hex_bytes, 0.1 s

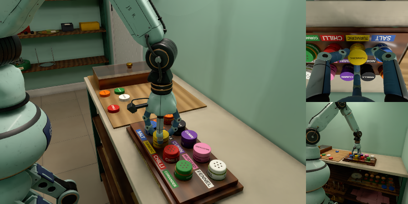R 26 422 574, 1 100 0, 11 0 99, 43, tips 0 -28 145, 26 16 146, -26 15 146. Base. Camera 494, 0 47 88, 100 0 0

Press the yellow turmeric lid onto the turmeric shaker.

800800847800800800CE3800800800800800800800800800800800800
